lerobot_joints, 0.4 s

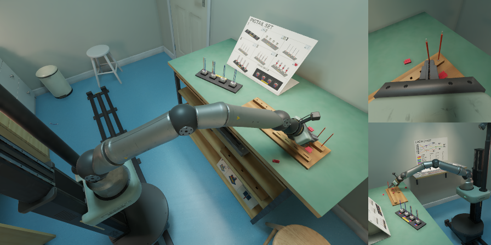R joints 19 60 0 52 -35 15 41, 856 -322 58, 72 -41 -56, -50 -86 0, 2. Torso joints 377. Base. Camera 224 -435 697, 26 58 -77, 87 -49 -8
{"j1.pos": 19.1, "j2.pos": 59.8, "j3.pos": -0.5, "j4.pos": 52.5, "j5.pos": -34.9, "j6.pos": 15.0, "j7.pos": 40.6, "grip.pos": 2, "t1.pos": 377.1, "forward.pos": 0.0, "left.pos": 0.0, "turn_left.pos": 0.0}

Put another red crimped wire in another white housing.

{"j1.pos": 18.6, "j2.pos": 56.4, "j3.pos": -0.4, "j4.pos": 55.0, "j5.pos": -34.5, "j6.pos": 16.0, "j7.pos": 40.4, "grip.pos": 0, "t1.pos": 377.2, "forward.pos": 0.0, "left.pos": 0.0, "turn_left.pos": 0.0}
